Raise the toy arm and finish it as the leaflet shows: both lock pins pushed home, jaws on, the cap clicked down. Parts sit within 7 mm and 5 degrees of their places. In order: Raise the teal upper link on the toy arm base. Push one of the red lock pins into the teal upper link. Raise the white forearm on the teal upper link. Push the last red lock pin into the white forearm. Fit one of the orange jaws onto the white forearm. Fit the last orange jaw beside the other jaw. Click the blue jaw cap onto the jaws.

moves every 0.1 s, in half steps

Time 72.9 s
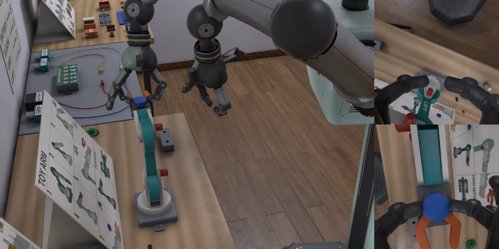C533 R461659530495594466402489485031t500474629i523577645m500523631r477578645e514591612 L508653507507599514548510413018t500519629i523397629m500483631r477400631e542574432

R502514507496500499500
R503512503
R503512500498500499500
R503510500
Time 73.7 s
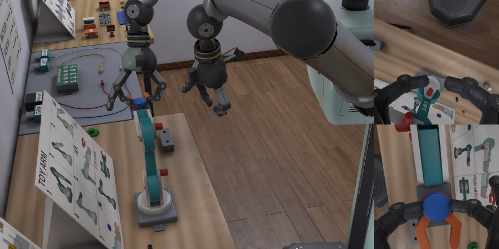C533 R461660530495593464402489485031t500474629i523577645m500523631r477578645e514592613 L508653507507599514548509413018t500519629i523397629m500483631r477400631e542573432

R505486494509498502500
R505486494506498502500
R504488495
hold
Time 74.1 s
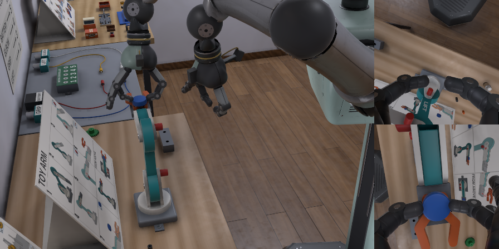C533 R462658530494595468402489484031t500474629i523577645m500523631r477578645e514589610 L508653507507599514548509413018t500519629i523397629m500483631r477400631e542573432

R504494498500500500500t500515492m500477487
hold
R503498500
hold
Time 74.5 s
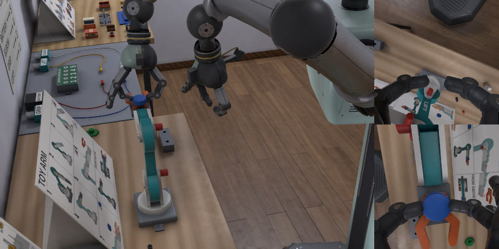C533 R462657529494595468402489484031t500474629i523577645m500523631r477578645e514588609 L508653507507599514548510413018t500519629i523397629m500483631r477400631e542573432

hold
R503504503499500502500
R503506503
R503510503
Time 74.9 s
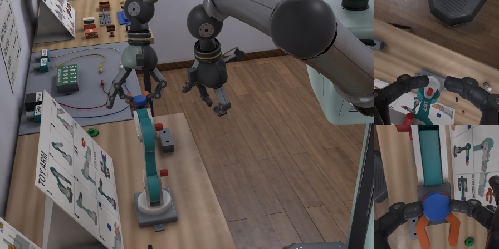C533 R462658530494595468402488484031t500474629i523577645m500523631r477578645e514589610 L508653507507599514548510413018t500519629i523397629m500483631r477400631e542573432

R502510501497500500500
R503510503494500500500
R502512504
R503516503
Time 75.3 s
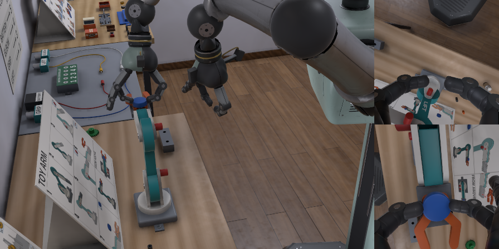C533 R462660530493594466402487484031t500474629i523577645m500523631r477578645e514591613 L508653507506599514548510413018t500519629i523397629m500483631r477400631e542573432

R503516500
R504516498t500516492m500475486
R503514497498500499500t500517491m500473485
Rm500472484
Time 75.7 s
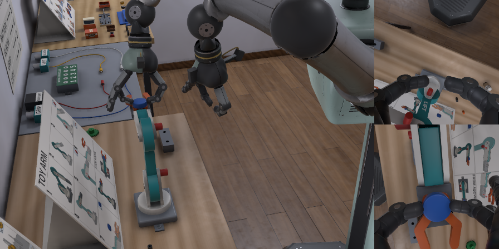C533 R462661530494593465402488485032t500474628i523577645m500524630r477578645e514592613 L508653507506599514548509413018t500519629i523397629m500483631r477400631e542573432

hold
R503512497m500471484
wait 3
R503510497
R503506497503498500500
R504500495
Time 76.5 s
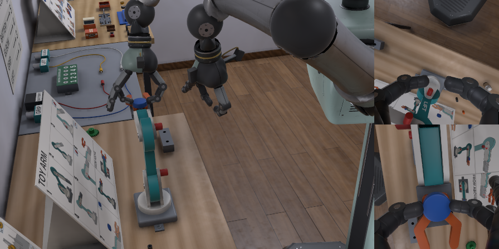C533 R461661531494594465402488484032t500474628i523577645m500523631r477578645e514592613 L508653507507599514548509413018t500519629i523397629m500483631r477400631e542573432

R504492495503500500500
R504488493506500502500
R505486491509500502500
R504486493m500474485
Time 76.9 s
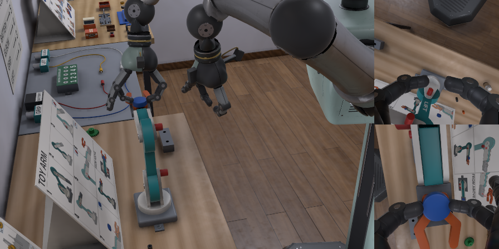C533 R462659529494595470402488483031t500474629i523577645m500523631r477578645e514589609 L508653507507599514548509413018t500519629i523397629m500483631r477400631e542573432

R504488495t500516491
R504490498502500501500m500475486
R504494498t500515492m500476487
hold
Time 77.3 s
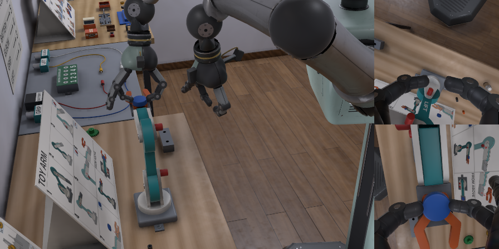C533 R462658529493595471402488483031t500474629i523577645m500523631r477578645e514588608 L508653507507599514548509413018t500519629i523397629m500483631r477400631e542573432

Rm500477487
Rt500511494m500482491
Rt500504499m500493498
Rt500499500m500500501
Rm500501500
Rt500499500
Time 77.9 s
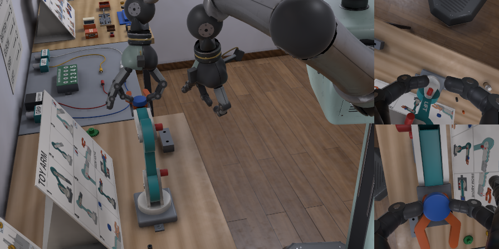C533 R462658529493595470402488483032t500474629i523577645m500524632r477578645e514588608 L508653507507599514548510413018t500519629i523397629m500483631r477400631e542573432

Rt500498500m500501500
Rt500496500m500503500
Rt500494500i500508496m500507500r500508496
Rt500496500i500516491m500506499r500515491
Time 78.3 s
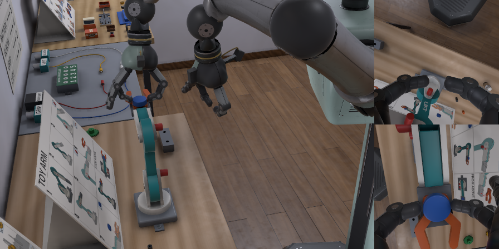C533 R462658529493595471402488483039t500471629i523579645m500527632r477579645e514588608 L508653507507599514548510413018t500519629i523397629m500483631r477400631e542573432

Ri500519488r500516491
Ri500515490m500501499r500515490
Ri500510492r500511492
R502498501i500506495r500507494
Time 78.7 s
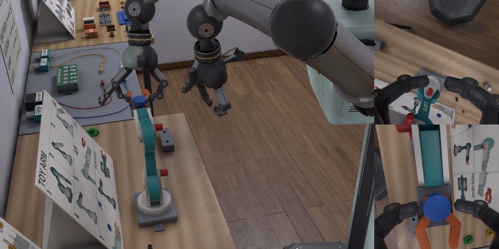C533 R462658529493595471402488483044t500468629i523598633m500530631r477598633e514588608 L508653507507599514548510413018t500519629i523397629m500483631r477400631e542573432

R502492501i500504497
R503482503
R504462501r500503497
R504442501
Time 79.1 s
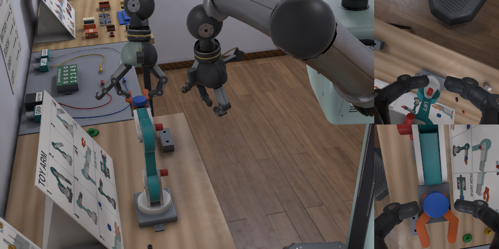C533 R462654529493595470402488483044t500468629i523603629m500530630r477600632e515586607 L508653507507599514548509413018t500519629i523397629m500483631r477400631e542573432

R504428501e521462481
R504428501e526454478
R503442503e525458479
R502462501e517474483
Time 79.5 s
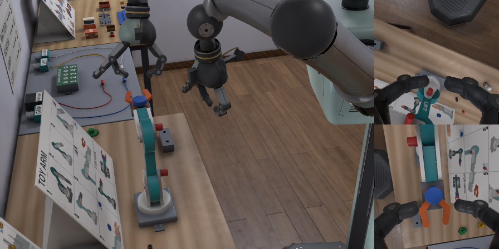C533 R462640529493595470402488483044t500468629i523602629m500530630r477600631e520577604 L508653507507599514548510413018t500519629i523397629m500483631r477400631e542573432

R502480501
hold
hold
hold
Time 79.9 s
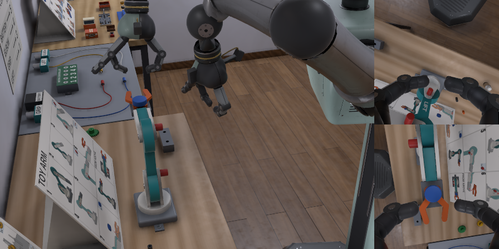C533 R462637529493595471402488483044t500468629i523602629m500530630r477600631e521575602 L508653507507599514548510413018t500519629i523397629m500483631r477400631e542573432

hold
hold
hold
hold
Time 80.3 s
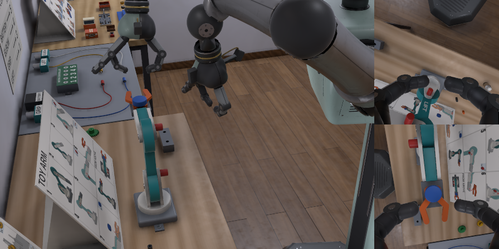C533 R462637529493595471402488483044t500468629i523602629m500530630r477600631e521575602 L508653507507599514548510413018t500519629i523397629m500483631r477400631e542573432

hold
hold
hold
hold
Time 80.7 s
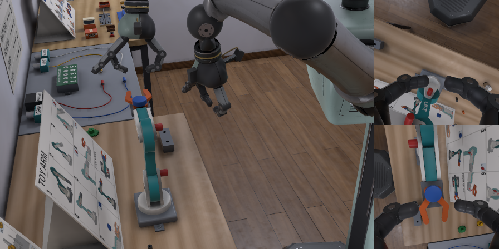C533 R462637529493595470402488483044t500468629i523602629m500530630r477600631e521575602 L508653507507599514548510413018t500519629i523397629m500483631r477400631e542573432

done
